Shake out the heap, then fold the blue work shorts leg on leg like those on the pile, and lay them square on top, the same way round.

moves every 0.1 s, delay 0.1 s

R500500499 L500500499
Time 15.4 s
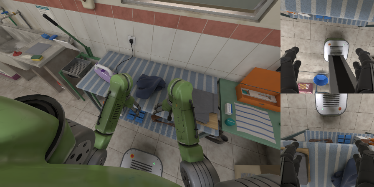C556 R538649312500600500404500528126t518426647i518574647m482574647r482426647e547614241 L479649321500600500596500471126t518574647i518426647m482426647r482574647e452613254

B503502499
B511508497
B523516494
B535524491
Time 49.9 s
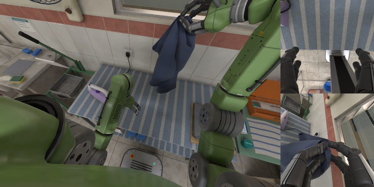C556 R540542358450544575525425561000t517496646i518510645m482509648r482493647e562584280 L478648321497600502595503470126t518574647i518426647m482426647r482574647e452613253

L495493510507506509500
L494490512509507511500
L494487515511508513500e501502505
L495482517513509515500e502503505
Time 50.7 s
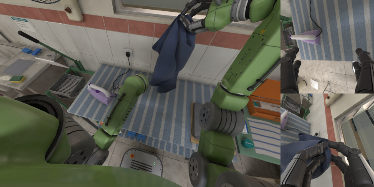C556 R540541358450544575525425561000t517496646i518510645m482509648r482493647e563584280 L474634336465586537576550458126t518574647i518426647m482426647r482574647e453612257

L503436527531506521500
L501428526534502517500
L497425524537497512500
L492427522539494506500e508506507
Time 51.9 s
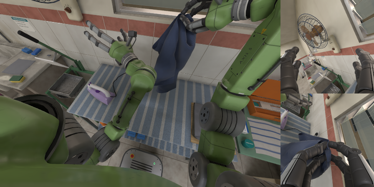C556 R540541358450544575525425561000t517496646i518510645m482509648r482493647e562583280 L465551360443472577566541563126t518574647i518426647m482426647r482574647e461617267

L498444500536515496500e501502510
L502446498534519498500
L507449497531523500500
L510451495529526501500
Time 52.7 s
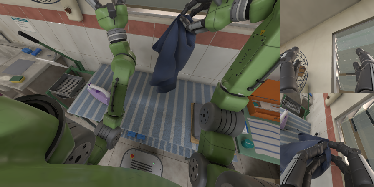C556 R540541358450544575525425561000t517496646i518510645m482509648r482493647e562583279 L474510358485418555598497521126t518574647i518426647m482426647r482574647e462619276

L528479497506535511500
L529487498502534513500e494494516
L530494498498533515500e493493515
L529500498494531516500e492492515
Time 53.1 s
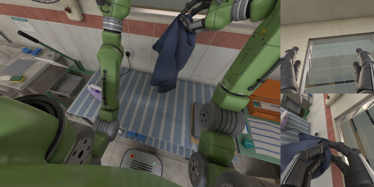C556 R540541358450543575525424561000t517496646i518510645m482509648r482493647e562583279 L487502357523415547596512475126t518574647i518426647m482426647r482574647e461618283

L528505497491529517500e492491515
L526510495490527518500e492491516
L523514492490524518500e491491516
L519518491489522519500
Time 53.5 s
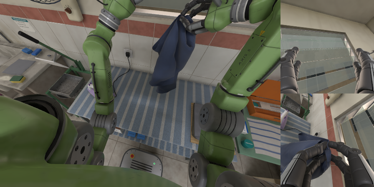C556 R540541358450543575525424560000t517496646i518510645m482509648r482493647e562584279 L500506356559430539574528439126t518574647i518426647m482426647r482574647e458615288

L514520490488520520500
L509522488488517520500
L505524488488514520500e489488511
L502526489488511519500e490490512
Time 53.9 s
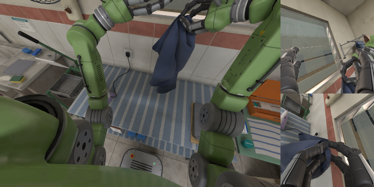C556 R540541358450544575525425561000t517496646i518510645m482509648r482493647e562584279 L506516352584455530547532418126t518574647i518426647m482426647r482574647e454610292

L498526490489509519500
R500499499 L495527492490507519500
L492526493490505519500
L489526494491503518500e490488507
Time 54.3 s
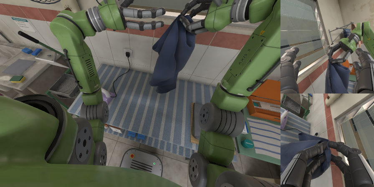C556 R540541358450544575525425561000t517496646i518510645m482509648r482493647e562584279 L506528349595482524529529409126t518574647i518426647m482426647r482574647e450606296

L487524495492501517500e491491508
L485522496493500515500e491492508
L484520498493499514500
L484518500494498513500
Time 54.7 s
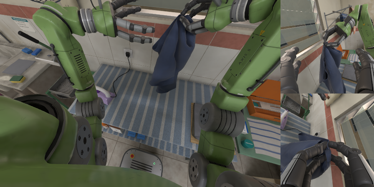C556 R540541358450544575525424561000t517496646i518510645m482509648r482493647e562584279 L500538347597507524522524405126t518574647i518426647m482426647r482574647e446603298

L484516500495497513500
L484513500496497511500
L485511500497497510500e494493503
L487509500498497508500e495494504
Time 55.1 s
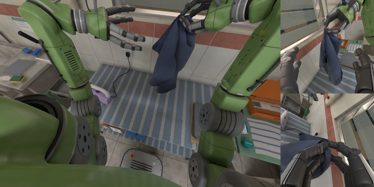C556 R540541358450544575525425561000t517496646i518510645m482509648r482493647e562584279 L493545348593524526522521405126t518574647i518426647m482426647r482574647e443599298

L488508501498496507500e496496504
L489507501498497506500
L492504500499498505500
L494502500499498504500
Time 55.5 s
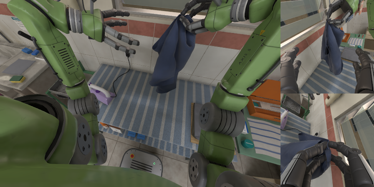C556 R540541358450544575525425561000t517496646i518510645m482509648r482493647e563584279 L488549349590533530524520405126t518574647i518426647m482426647r482574647e441597299

L496502499
L498501498500499501500
hold
hold
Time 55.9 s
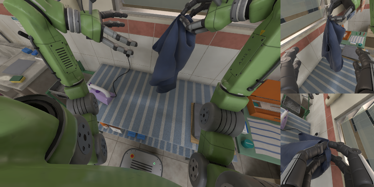C556 R540541358450544575525424561000t517496646i518510645m482509648r482493647e563584279 L487550350588536531525520405126t518574647i518426647m482426647r482574647e441597299

hold
hold
L501498497
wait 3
L501501499t500495500i500505500m500505500r500495500
L502502500t500489500i500511500m500511500r500489500
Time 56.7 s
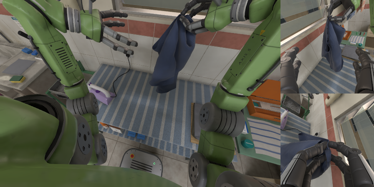C556 R540541358450544575525424561000t517496646i518510645m482509648r482493647e563584279 L487549349588536531525520405126t518574647i518426647m482426647r482574647e441596299

L504503501t500488500i500512500m500512500r500488500
L505504502t500490500i500511500m500511500r500489500
L506506502t500493500i500511500m500511500r500489500
L506506502t500495500i500511500m500511500r500489500
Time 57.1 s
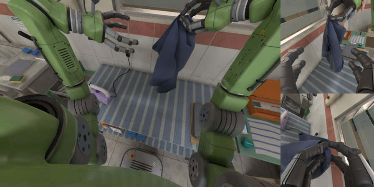C556 R540541358450544575525425561000t517496646i518510645m482509648r482493647e563584279 L488551350588536531525520405107t518561647i518439647m482439647r482561647e442597299

L506505503t500495500i500511500m500511500r500489500
L505505503t500494500i500511500m500511500r500489500
L505505502t500493500i500511500m500511500r500489500
L505506502t500492500i500511500m500511500r500489500
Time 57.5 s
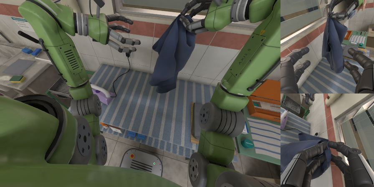C556 R540541358450544575525425561000t517496646i518510645m482509648r482493647e562584279 L490553352588536531525520405087t518554647i518451647m482451647r482549647e443599299

L506505502t500491500i500512500m500512500r500488500
L506505503t500491500i500512500m500512500r500488500
L506505502t500491500i500512500m500512500r500488500
L505506502t500491500i500512500m500512500r500488500
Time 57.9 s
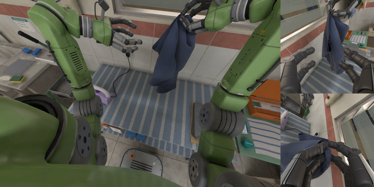C556 R540541358450544575525425561000t517496646i518510645m482509648r482493647e563584279 L493556354588536531525520405063t518544647i518465647m482465647r482535647e445601299

L505505502t500488500i500511500m500511500r500489500
L505505503t500488500i500506500m500506500r500494500
L506505502t500487500i500504500m500504500r500496500
L506505502t500496499i500507498m500507498r500493498
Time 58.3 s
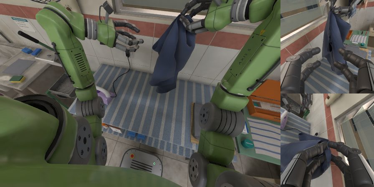C556 R540541358450544575525425561000t517496646i518510645m482509648r482493647e562584279 L495558355588536531525520405038t518531647i518477647m482477647r482523647e446603299

L505505503t500488496i500520493m500520493r500480493
L505505503t500496500i500500499m500500499r500500499
L505505502t500491498i500508497m500508497r500492497
L506506502t500502502i500489504m500489504r500511504
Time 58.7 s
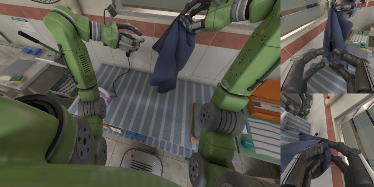C556 R540541358450544575525425561000t517496646i518510645m482509648r482493647e562584279 L497561357588536531525520405014t518519645i518489643m482489643r482511643e447604299

L505506503
L506505502i500492503m500492503r500508503
L505505502
L505505502i500499500m500499500r500501500
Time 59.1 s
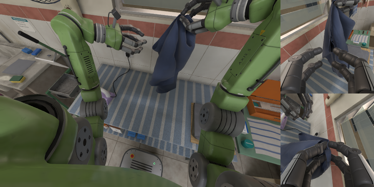C556 R540541358450544575525425561000t517496646i518510645m482509648r482493647e562584279 L499563359588536531525520405025t518521647i518480647m482480647r482520647e449606299

L505505503
L506505503
L506505502
L505506502
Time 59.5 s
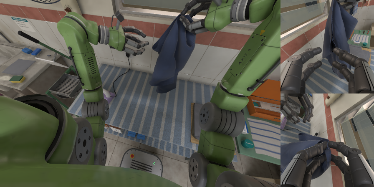C556 R540541358450544575525425561000t517496646i518510645m482509648r482493647e562584279 L502566361588536531525520405026t518521647i518479647m482479647r482521647e450607299

L505505502
L505505503
L504504502
L503503501
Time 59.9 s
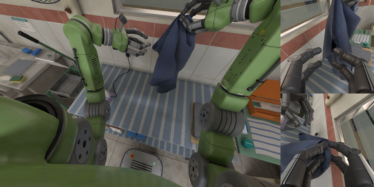C556 R540541358450544575525425561000t517496646i518510645m482509648r482493647e562584279 L504568362588536531525520405026t518521647i518479647m482479647r482521647e451609299

hold
hold
L500499498
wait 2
L502500499
L505501500
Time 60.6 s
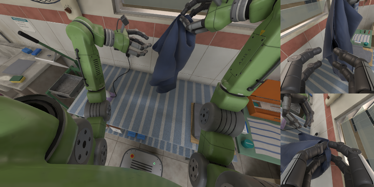C556 R540541358450544575525424561000t517496646i518510645m482509648r482493647e562584279 L505569363588536531525520405026t518521647i518479647m482479647r482521647e452609299

L509503502
L511504503
L512504503
L511504503
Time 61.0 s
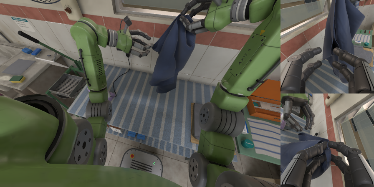C556 R540541358450544575525425561000t517496646i518510645m482509648r482493647e562584279 L508570364588536531525520405026t518521647i518479647m482479647r482521647e453610299

L512504503
L511503503
L509503502
L506502501
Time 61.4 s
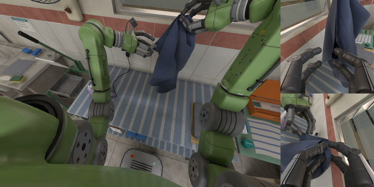C556 R540541358450544575525425561000t517496646i518510645m482509648r482493647e562584279 L513572366588536531525520405026t518521647i518479647m482479647r482521647e455611300

hold
hold
L500499498
hold
Lt500497500i500503500m500503500r500497500
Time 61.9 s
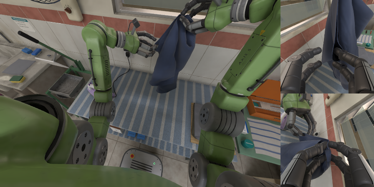C556 R540541358450544575525424561000t517496646i518510645m482509648r482493647e562584279 L514573367588536531525520405026t518521647i518479647m482479647r482521647e456611300

L502500499t500495500i500506500m500506500r500495500
L503501500t500495500r500495500
Re500500500 Lt500495500i500506500m500506500r500494500e502503504
L501500499t500495500i500506500m500506500r500494500
Lt500495500i500506500m500506500r500494500
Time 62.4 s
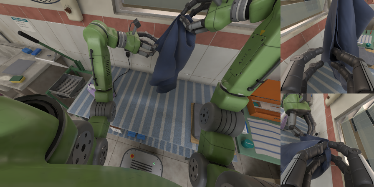C556 R540541358450544575525424561000t517496646i518510645m482509648r482493647e562583279 L515573367588536531525520405015t518516647i518485647m482485647r482516647e457611300

Lt500495500i500506500m500506500r500494500
Lt500495500i500506500m500506500r500494500
Lt500495500i500506500m500506500r500494500
Lt500495500i500506500m500506500r500494500
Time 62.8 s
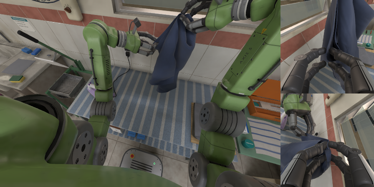C556 R540540358450544575525425561000t517496646i518510645m482509648r482493647e562583279 L515573367588536531525520405002t518510647i518491647m482491647r482509647e457611301

Lt500494499i500507499m500506499r500494499
Lt500493499i500508499m500507499r500493499
R500499498 Lt500491496i500512494m500511495r500489495
Lt500479489i500529483m500528484r500472484
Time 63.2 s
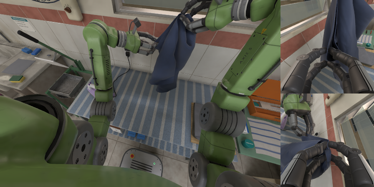C556 R540540358450544575525425561000t517496646i518510645m482509648r482493647e562583279 L515573367588536531525520405000t518509648i518493649m482494648r482507648e457611301

Lt500468480i500543468m500541469r500459469
Lt500465477i500546464m500544465r500456465
Lt500466477
hold
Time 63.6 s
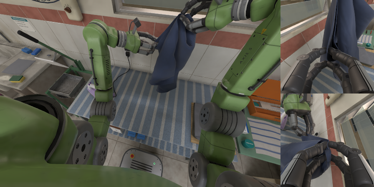C556 R540540358450544575525424561000t517496646i518510645m482509648r482493647e562583279 L515573367588536531525520405000t518508648i518493648m482496647r482505647e457611301

hold
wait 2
R501503498 L500495498500500501500
R503509498 L501491499499500502500
R506516498 L501485499499499504500
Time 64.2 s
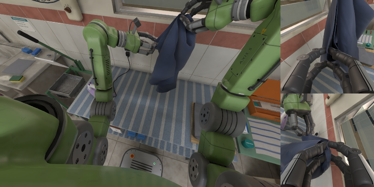C556 R540541358450544575525424560000t517496646i518510645m482509648r482493647e562583279 L515572367588536531525520405000t518508648i518493648m482496647r482505647e457611301

R507520498 L502483499499499505500
R508523497 L502480499499499505500
R508523497 L502480500498499505500
R508523498 L502479500498498506500
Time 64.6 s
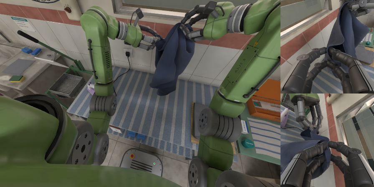C556 R543549357450543575525424560000t517496646i518510645m482509648r482493647e563590276 L516566368585542531525520405000t518508648i518493648m482496647r482505647e458603305

R507523498 L501480499499498506500
R507523498 L501480499499498506500
R507522498 L501481499499499505500
R506517498 L501483499499499504500
